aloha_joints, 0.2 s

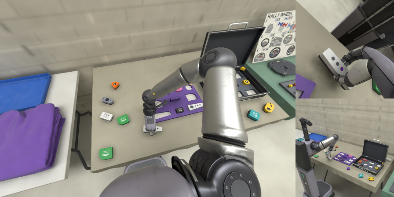R joints 110 27 34 112 140 55 53, 304 -89 45, 1 1 -100, -98 21 0, 27, tips 12 19 104, 20 58 105, 5 59 105, -8 34 49. Torso joints 743. Base. Head -14 57. Camera 118 -18 663, 52 -13 -84, -25 -97 0
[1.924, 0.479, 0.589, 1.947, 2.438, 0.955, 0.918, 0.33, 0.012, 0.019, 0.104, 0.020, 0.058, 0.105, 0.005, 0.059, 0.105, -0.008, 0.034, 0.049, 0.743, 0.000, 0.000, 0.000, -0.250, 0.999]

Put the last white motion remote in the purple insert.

[1.933, 0.529, 0.576, 1.800, 2.398, 1.157, 0.699, 0.15, 0.014, 0.036, 0.100, 0.019, 0.050, 0.103, 0.005, 0.051, 0.102, -0.008, 0.034, 0.048, 0.743, 0.000, 0.000, 0.000, -0.251, 0.999]
